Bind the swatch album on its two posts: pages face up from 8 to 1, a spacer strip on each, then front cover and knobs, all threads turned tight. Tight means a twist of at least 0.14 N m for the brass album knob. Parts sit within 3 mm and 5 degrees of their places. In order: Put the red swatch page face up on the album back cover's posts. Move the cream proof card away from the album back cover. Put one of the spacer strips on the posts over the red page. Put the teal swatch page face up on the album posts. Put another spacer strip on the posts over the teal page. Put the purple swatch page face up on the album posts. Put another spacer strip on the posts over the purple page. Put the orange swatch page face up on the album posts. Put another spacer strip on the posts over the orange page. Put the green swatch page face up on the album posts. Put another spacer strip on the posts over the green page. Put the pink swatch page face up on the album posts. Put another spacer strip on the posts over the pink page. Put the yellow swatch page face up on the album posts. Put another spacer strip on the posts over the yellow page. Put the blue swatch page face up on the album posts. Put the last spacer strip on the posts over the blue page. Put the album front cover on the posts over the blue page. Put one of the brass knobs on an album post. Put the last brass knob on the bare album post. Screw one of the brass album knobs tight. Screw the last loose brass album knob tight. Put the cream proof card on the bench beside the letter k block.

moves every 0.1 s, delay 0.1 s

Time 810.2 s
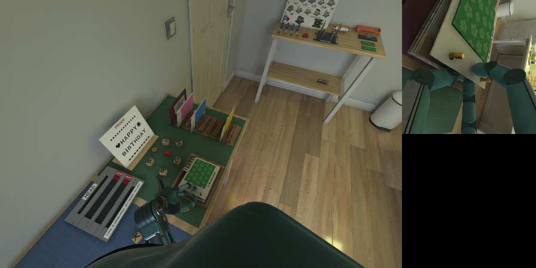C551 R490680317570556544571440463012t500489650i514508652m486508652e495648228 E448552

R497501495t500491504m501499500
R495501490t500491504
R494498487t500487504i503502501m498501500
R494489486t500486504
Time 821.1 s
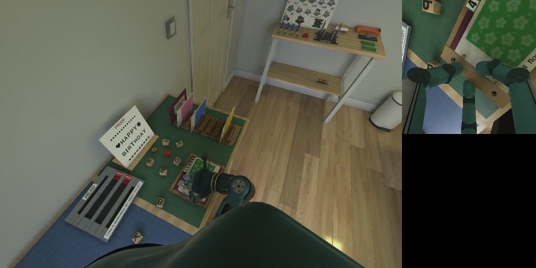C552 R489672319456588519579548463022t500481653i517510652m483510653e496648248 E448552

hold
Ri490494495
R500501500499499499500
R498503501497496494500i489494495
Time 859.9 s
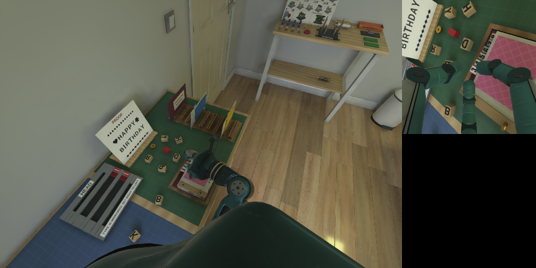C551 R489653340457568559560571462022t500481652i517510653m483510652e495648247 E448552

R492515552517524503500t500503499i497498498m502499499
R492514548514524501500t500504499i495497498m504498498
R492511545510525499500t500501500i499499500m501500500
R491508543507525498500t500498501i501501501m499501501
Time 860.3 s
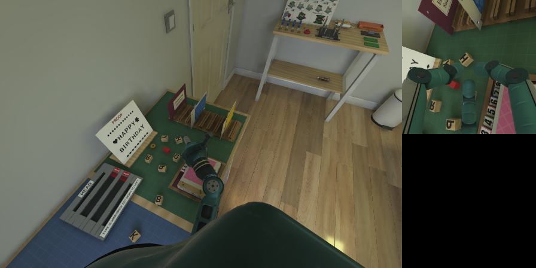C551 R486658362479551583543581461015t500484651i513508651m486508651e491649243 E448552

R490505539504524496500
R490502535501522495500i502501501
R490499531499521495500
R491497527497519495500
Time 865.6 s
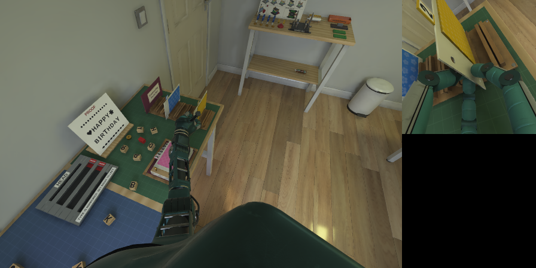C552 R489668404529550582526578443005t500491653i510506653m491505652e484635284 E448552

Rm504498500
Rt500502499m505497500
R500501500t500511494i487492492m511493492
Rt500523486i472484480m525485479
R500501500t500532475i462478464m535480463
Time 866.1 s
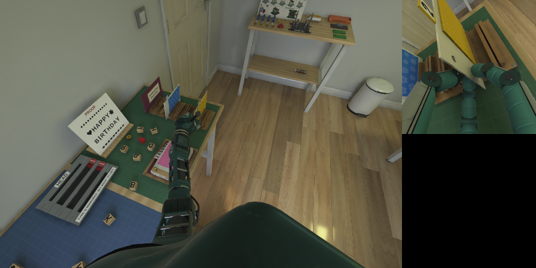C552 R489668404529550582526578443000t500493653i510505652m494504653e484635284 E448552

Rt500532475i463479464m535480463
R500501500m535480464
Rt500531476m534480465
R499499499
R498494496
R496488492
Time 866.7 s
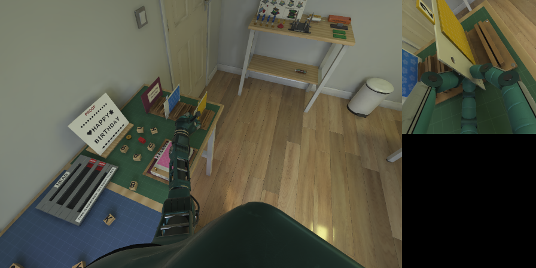C551 R489669404529550581526578443000t500495652i508505652m495503651e484635284 E448552

R494483485
R492481479
R492481477501495496500
R495483480501487490500
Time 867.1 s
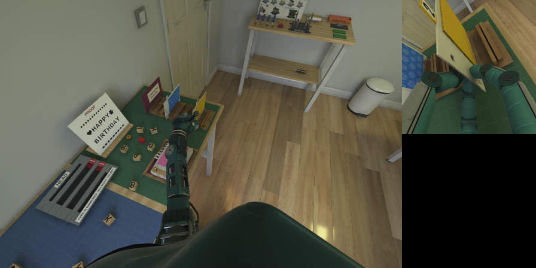C552 R487663398529550581526578443000t500495652i508505651m495503651e484639276 E448552

R499486481500483485500
R500489480498482484500
R496490476496482481500
R493490471494482477500
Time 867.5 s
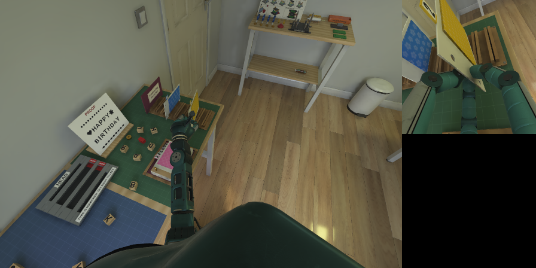C552 R485657390520546587551570451000t500495652i508505651m495503651e487644266 E448552

R490492467492485474500
R487493466490489472500
R484494466489493471500
R483494466489497471500
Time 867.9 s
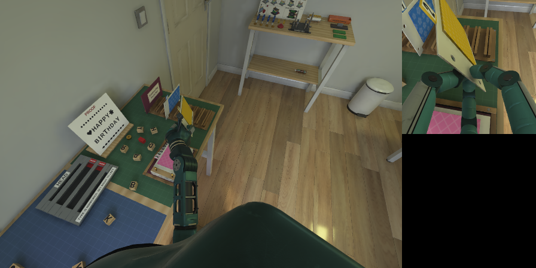C551 R481653377518549585582541459000t500495652i508505651m495503651e488647256 E448552

R482495465489501471500
R480495463489503470500
R479496461489504470500
R479498459489506469500
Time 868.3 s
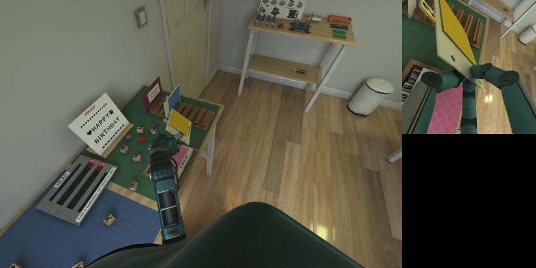C552 R474651362539549578590497457000t500495652i508505651m495503651e485648251 E448552

R480503458488507469500
R479509458486508470500
R483512467488507476500
R489511479491505484500
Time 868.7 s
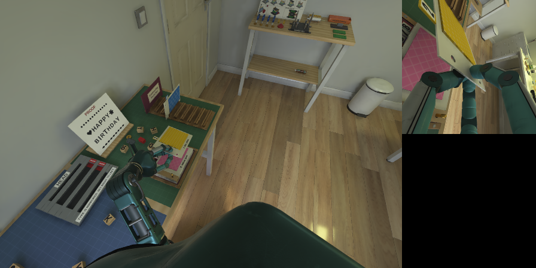C551 R466652344565539565575452454000t500495652i508505651m495503651e480647250 E448552

R496508490494502492500
R499504497
hold
hold
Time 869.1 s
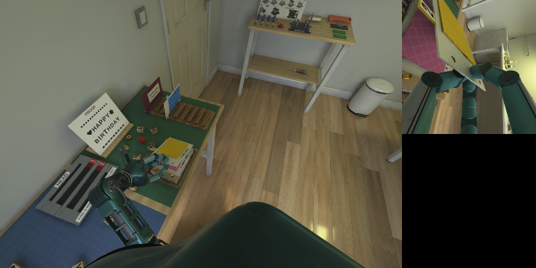C552 R464655337573534559564438456000t500495652i508505651m495503651e477647251 E448552

R499501500
R498507498499500500500
R496512496498501500500
R497510496498501501500
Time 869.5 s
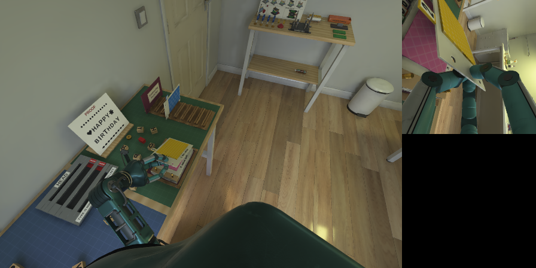C552 R464656337573534559565437456000t500495652i508505651m495503651e477647251 E448552

R498506498498501504500
R499506498496502507500
R499508497494503508500
R498510496491503508500
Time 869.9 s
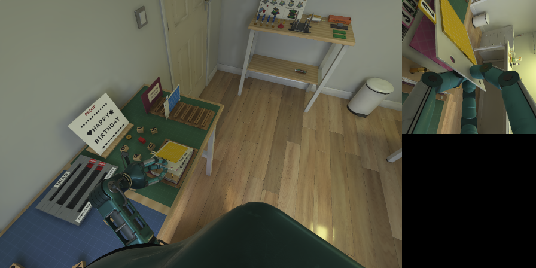C551 R463660336572540556567439457000t500495652i508505651m495503651e477647251 E448552

R498512496488502508500
R499513496486499508500i464479466
R499513497486497506500i464479465
R500510498490497504500
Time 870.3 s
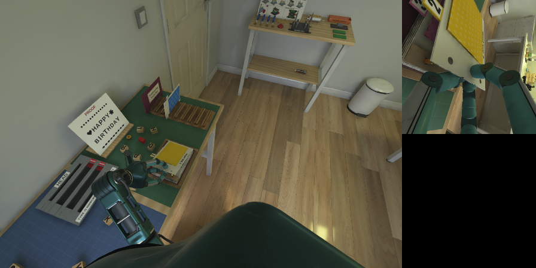C551 R462665334568555548572441465000t500495652i509505652m494503652e476646254 E448552

R500507499m535480464
hold
hold
R500507500497500501500
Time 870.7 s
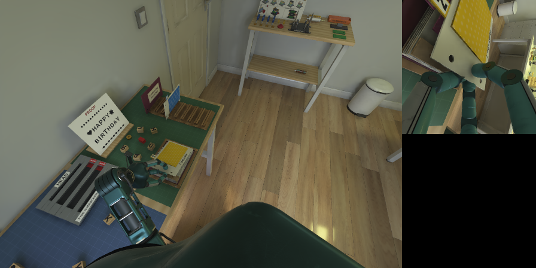C551 R461666334566559546574440470000t500495652i511506652m495503652e475646255 E448552

R500509499497500499500
R501510499498500499500
R501510500499500500500
R501511500500500501500
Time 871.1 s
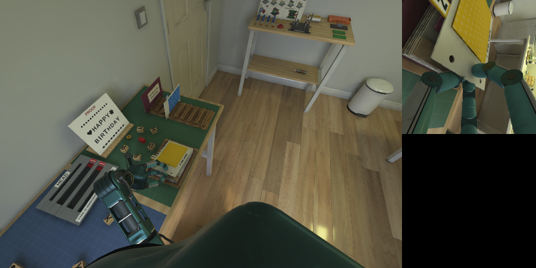C551 R462668334569555547572438468000t500495652i511506652m494503652e476646254 E448552

R500512500501500501500
R501511500
hold
R500505500496500502500
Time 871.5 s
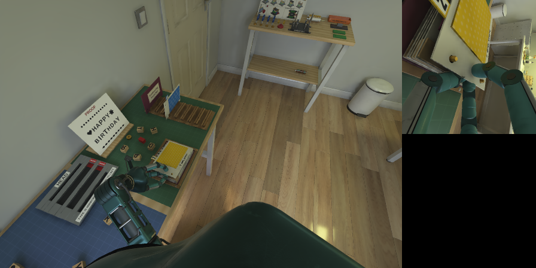C551 R461670334570551550571439465000t500495652i511506652m494503652e477647252 E448552

hold
hold
R501504500496500502500t500530477i461478466m534480465
Rt500522484i469482476m526485476
Rt500505495i486492493m509495493
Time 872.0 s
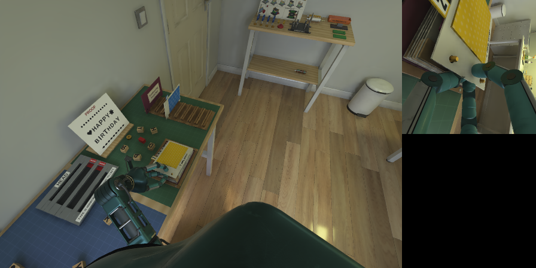C551 R462670334570550551570438464000t500495652i511506652m494503652e477647252 E448552

Rt500492500i501500500m494503500
Rt500490501i502501501m492505501
Rt500489502i502501501m491505501
Rt500488503m493504501
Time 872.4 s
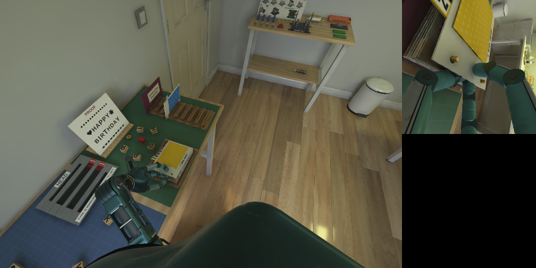C551 R462671334569552550571439465007t500492649i513507652m489506652e477647252 E448552

Rt500487504m495503501
R499504499t500486505m500500501
R499504497t500489504i499499499m501499499
R498504495t500496502i494496497m506496497
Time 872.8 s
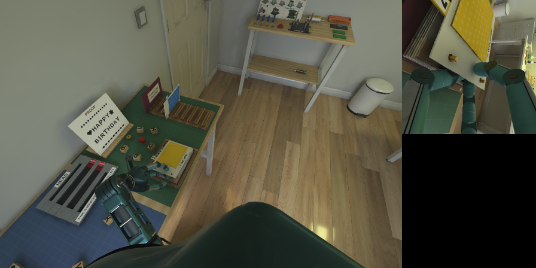C551 R461670334569553549571439466013t500490649i514508653m484509653e477647252 E448552

R496503490t500501500i490494494m510494494
R494500485t500503499i489493494m511494494
R493490483t500499501i493496496m505497497
R494481485t500494502i500500499m495503502
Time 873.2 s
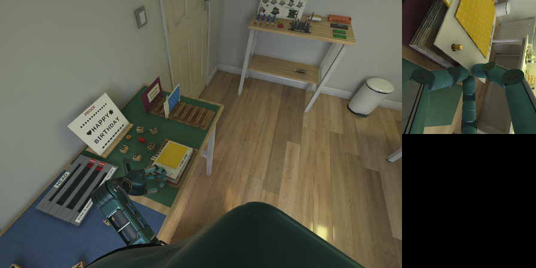C552 R460670329569554549572439466002t500491649i510506651m493504648e477647250 E448552

R497485492t500490504i509505503m490506505
R500494498m491505504
hold
hold
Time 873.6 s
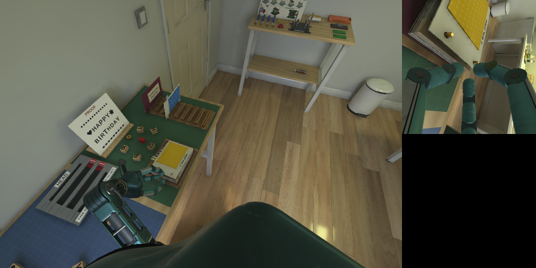C551 R459665326569554549572439467019t500482653i515509652m485509652e477647250 E448552

R502497506499503508500t500504500i498499501m502499501
R504494511498506516500t500506499i496498500m504498500
R505492514497507520500t500506500
R506493514497507521500t500505500i495497500m505497500
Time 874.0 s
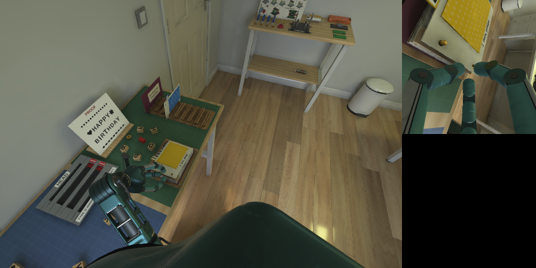C551 R460664329563564544578449464015t500485652i514508653m486508653e477647252 E448552

R506493514497507521500t500500499i498499499m502499499
R505494513498506519500t500508496i489494494m511494494
R504502509499504511500t500502500i498499500m502499500
R502511504t500505498i493496497m507496497
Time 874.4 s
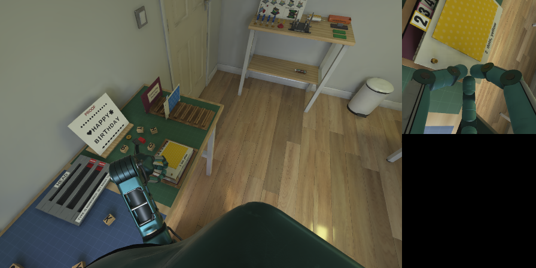C552 R461662334546581536586470458001t500490650i507504650m492504650e478646258 E448552

R500514501t500506498i492495496m508495496
R500510500t500499501i501501501m499501501
R501505500t500501500i499499500m501499500
R503502500
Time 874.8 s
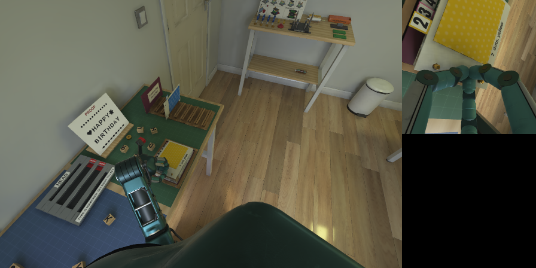C551 R462666335545582536586471457001t500492651i507504651m492504651e479646257 E448552

R502501501t500499501i501501501m499501501
R500500501500500501500
R498500499
R499498497
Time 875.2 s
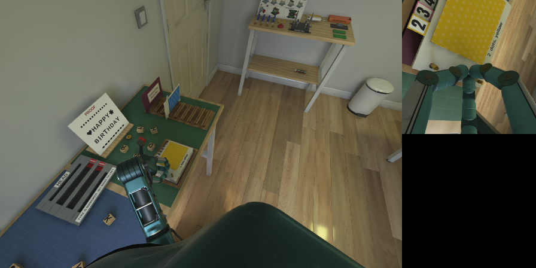C552 R462667335545582535586472457003t500490652i508505652m492505652e479646256 E448552

R499489498
R499482501
R499485502
hold
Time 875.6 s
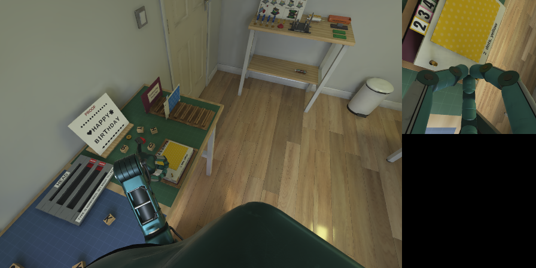C551 R462662335545582536586472457003t500490653i509505652m491505652e478646258 E448552

hold
hold
R480503480496493502500t500494500i505503500m495503500
R459507460492486505500t500489500i510506500m490506500
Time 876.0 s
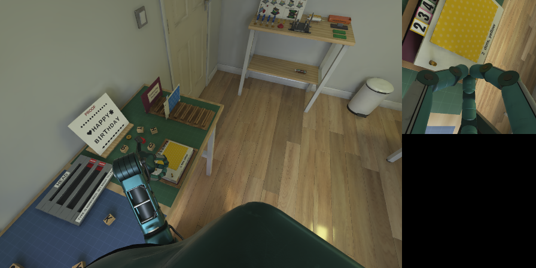C552 R461661334544582535586472458004t500490653i509505652m491505652e478645259 E448552

R449508450490483507500t500487500i512507500m488507500
R449507449490483507500
R450507449490483507500t500495500
R451507448489483508500
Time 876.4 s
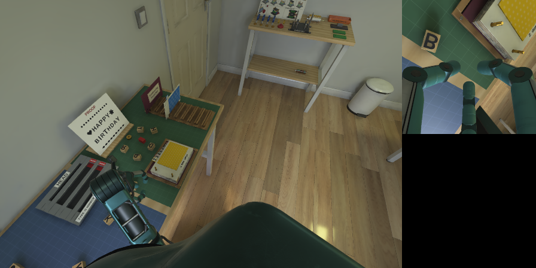C551 R440664314528590533596476484030t500477653i520511652m480512652e477646253 E448552

R452505447489483508500
R452504446489482508500
R452503445489482508500
R452502445489482508500
